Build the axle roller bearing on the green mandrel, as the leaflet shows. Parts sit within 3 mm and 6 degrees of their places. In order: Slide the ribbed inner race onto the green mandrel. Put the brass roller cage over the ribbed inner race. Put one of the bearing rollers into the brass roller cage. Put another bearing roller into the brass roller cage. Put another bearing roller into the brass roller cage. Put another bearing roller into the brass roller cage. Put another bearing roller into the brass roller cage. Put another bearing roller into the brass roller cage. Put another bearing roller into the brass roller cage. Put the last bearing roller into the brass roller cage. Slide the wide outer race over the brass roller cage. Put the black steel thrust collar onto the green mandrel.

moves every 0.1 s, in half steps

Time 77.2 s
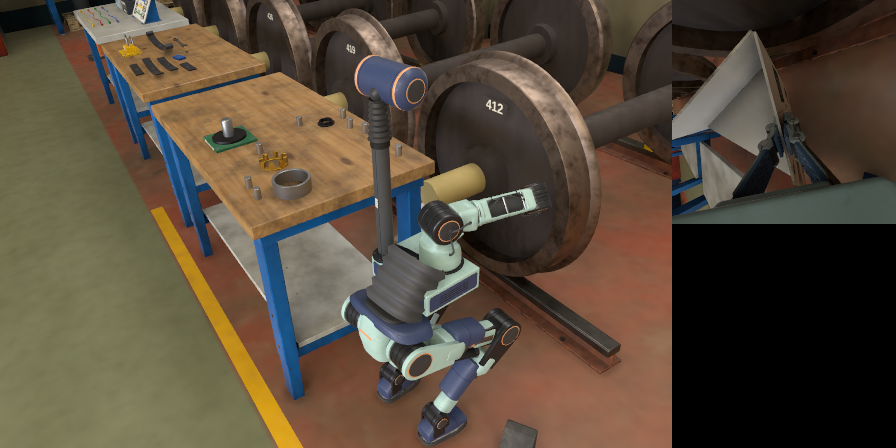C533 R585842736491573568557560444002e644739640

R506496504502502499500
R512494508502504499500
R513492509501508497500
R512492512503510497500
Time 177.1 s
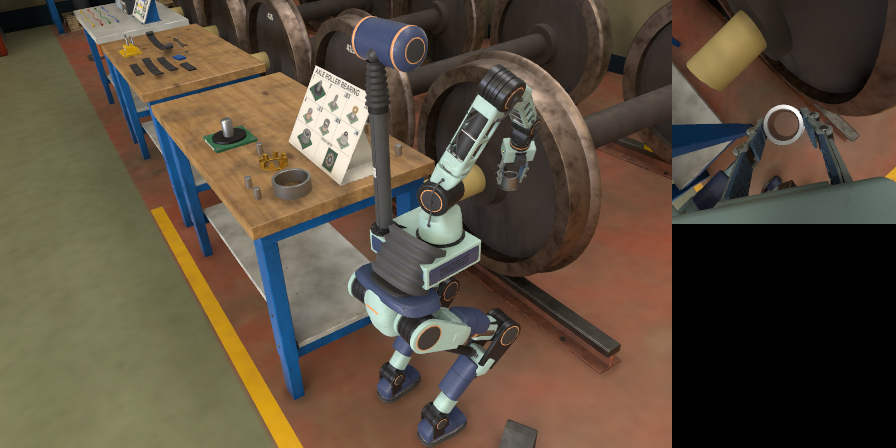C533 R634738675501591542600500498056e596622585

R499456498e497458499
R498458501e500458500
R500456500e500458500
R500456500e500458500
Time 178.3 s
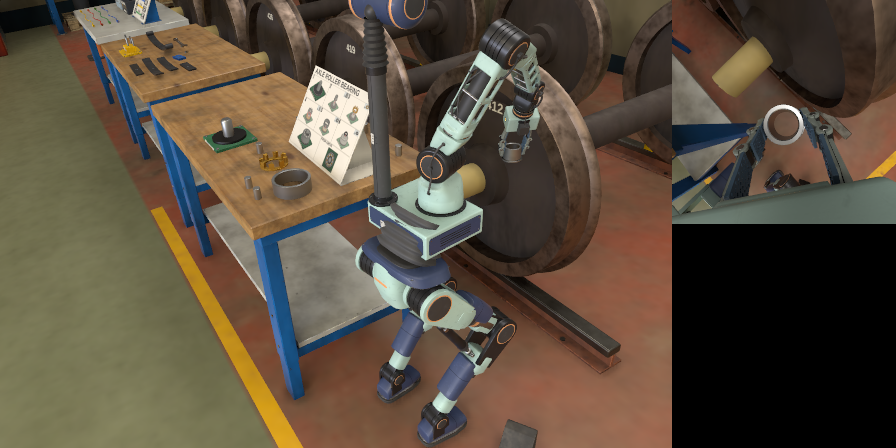C533 R634709675501591542600500498056e596595585

R499458498e500458500
R499456498e499458498
R500456500e499458498
R500456500e500458500
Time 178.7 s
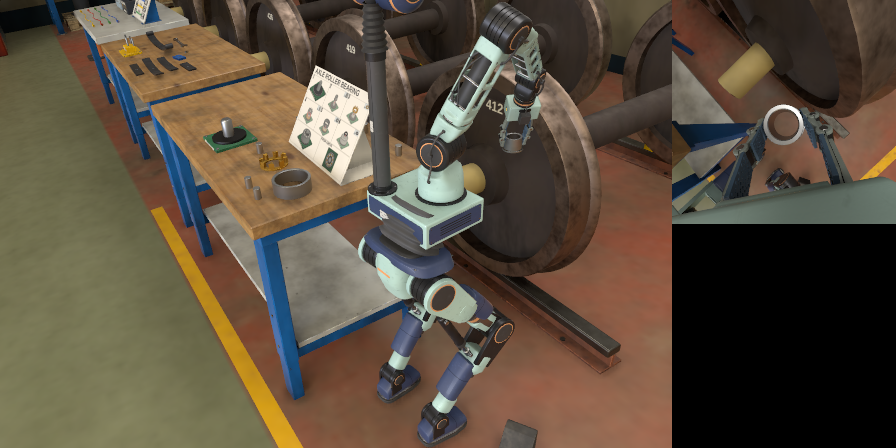C533 R634700675501591542600500498056e596586585

R500454500e497456499
R500456500e500458500
R500454500e497456499
R500454500e497458499
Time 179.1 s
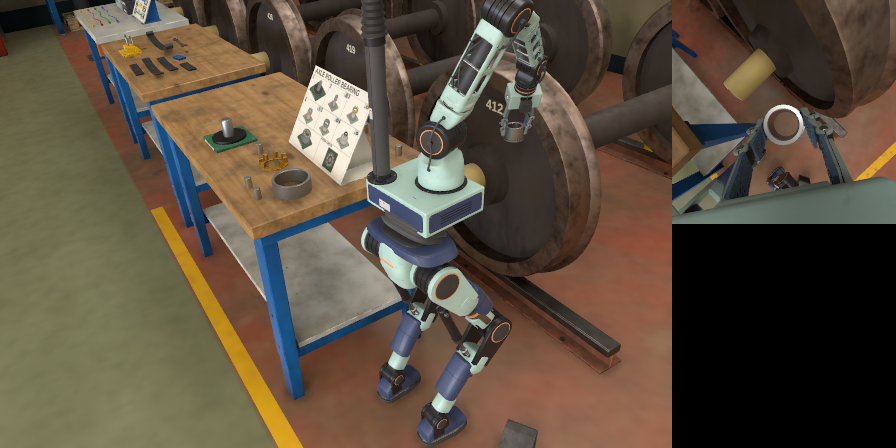C533 R634691675501591542600500498056e596576585

R499458498e499460498
R502456499e499458498
R500458500e500458500
R500458500e500460500
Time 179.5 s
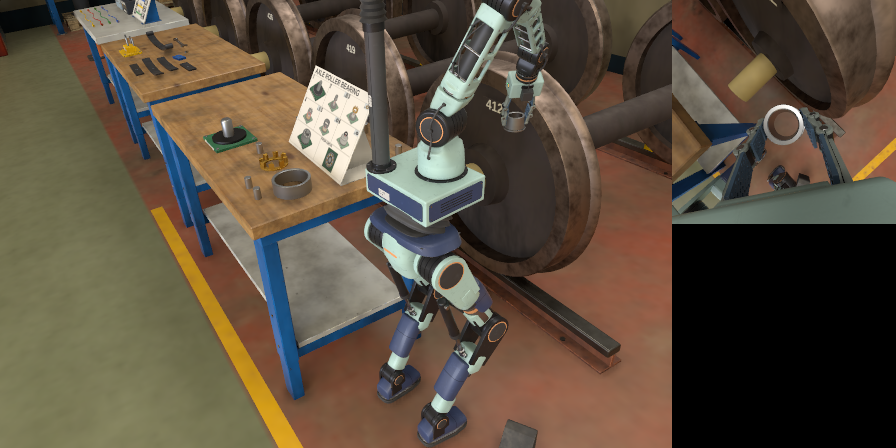C533 R634682675501591542600500498056e596567585

R499462498e502462499
R499470498e507464501
R500476500e507470501
R500482500e503484501
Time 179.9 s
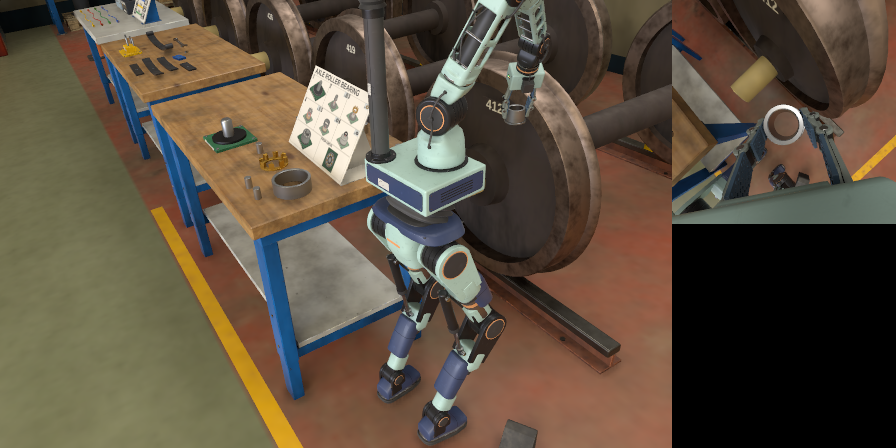C533 R634676675501591542600500498056e597559586

R500490500
hold
hold
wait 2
B497500500
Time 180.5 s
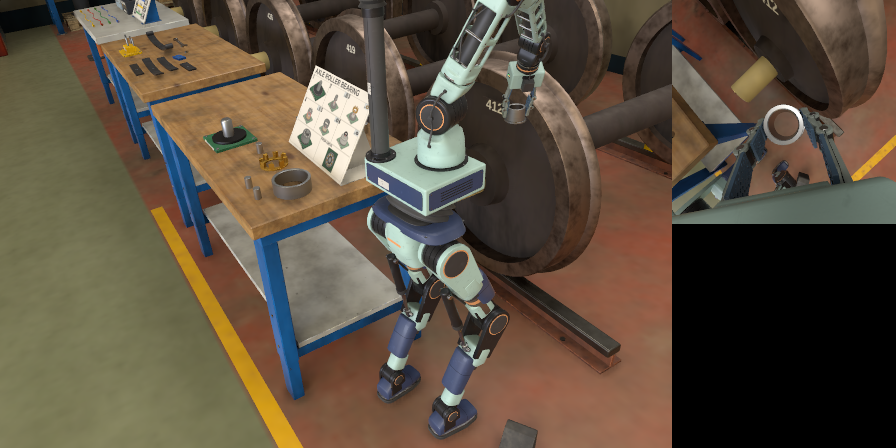C533 R634675675501591542600500498056e597559586

B491500500
B483499500
B474499500
B465499500
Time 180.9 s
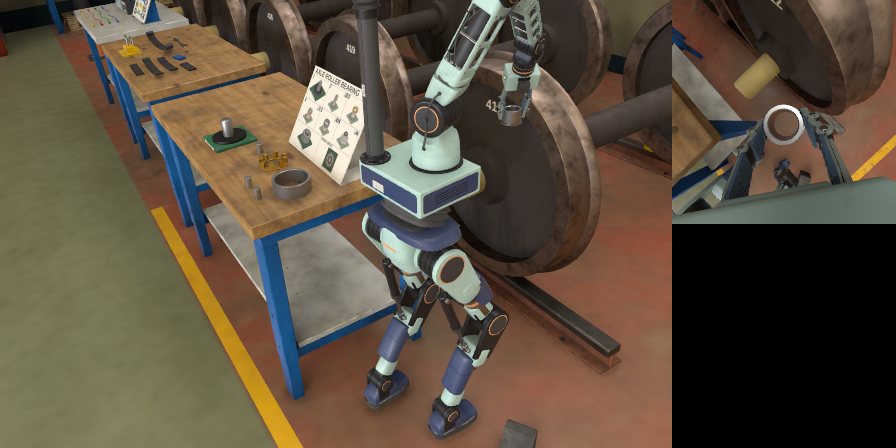C533 R629676671501591542600500498056e591559582

B459499500
B452499500
B446498500
B441498501
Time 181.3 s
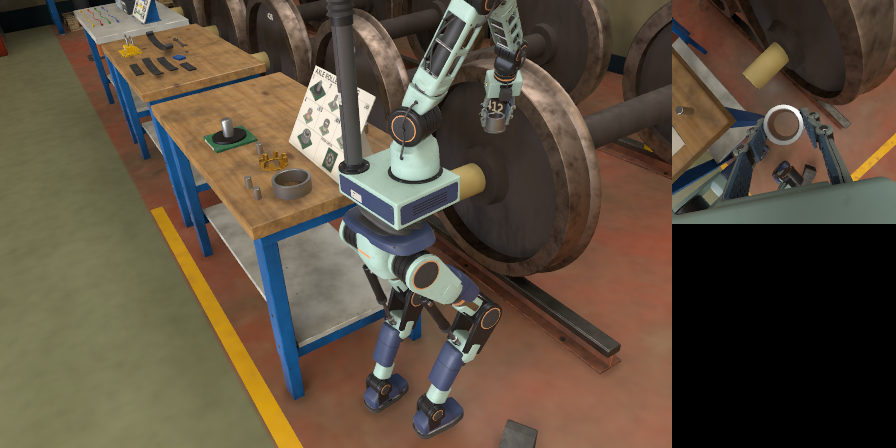C533 R612675659501591542600500498056e574559570

B437498501
B433498500
B431498500
R499496498 B430498500
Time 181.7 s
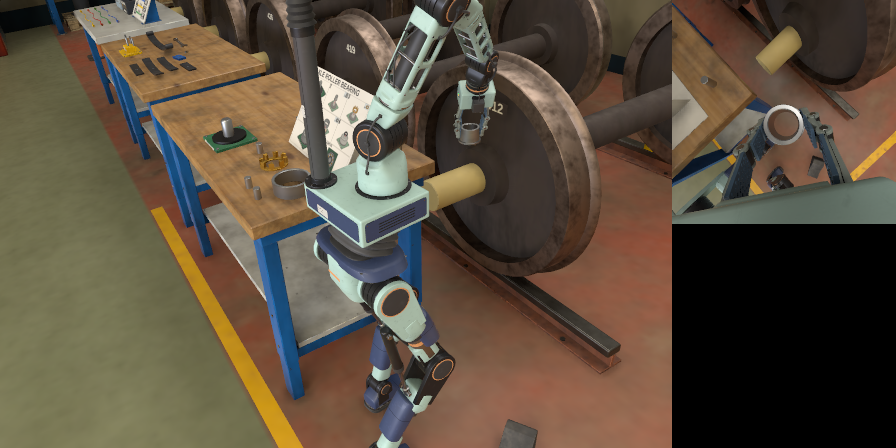C533 R588675642501591542600500498056e550559553

B431498500
B432498500
B435498501
B439498501
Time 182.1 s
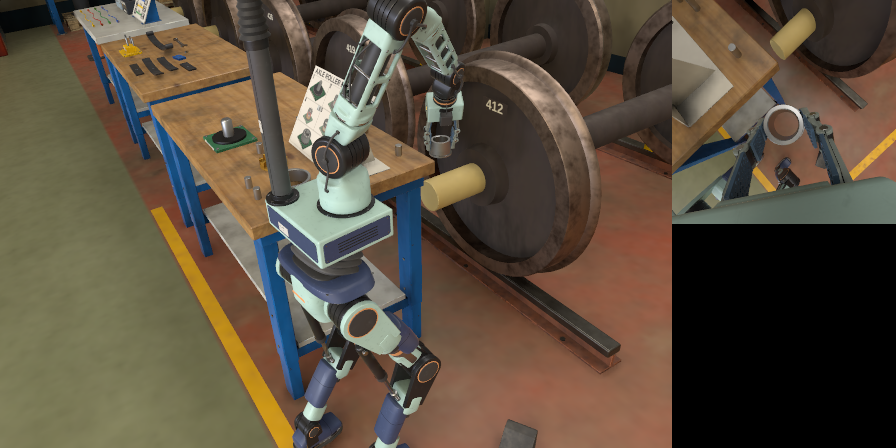C533 R566675627501591542600500498056e526559536

B442498500
B446499500
B452499500
B460499500
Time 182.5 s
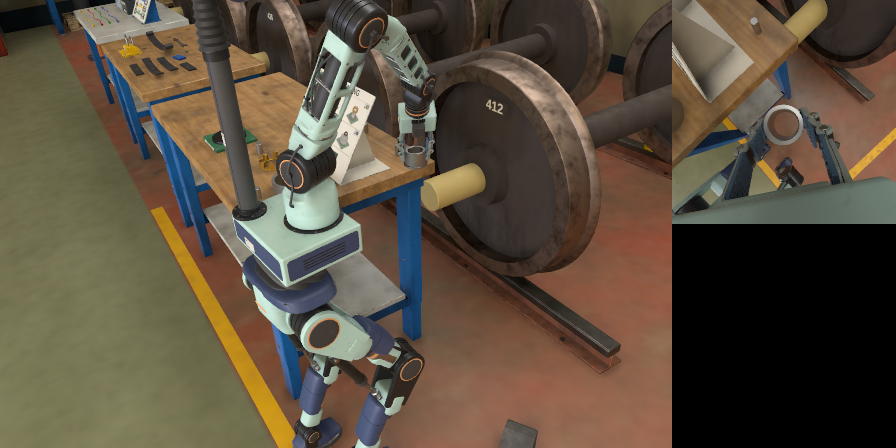C533 R543675612501591542600500498056e506559522

B467499500
B476499500
B484499500
B493500500
